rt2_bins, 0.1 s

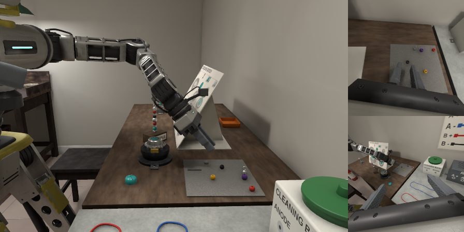R 321 -337 313, 66 65 -38, 73 -68 9, 110. L 593 75 70, 66 -10 -75, -14 -99 0, 23. Base. Camera 544 -606 346, -8 96 -27, 100 8 0

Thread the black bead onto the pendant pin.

0 128 128 128 128 128 128 0 133 126 123 128 128 126 202 128 128 128
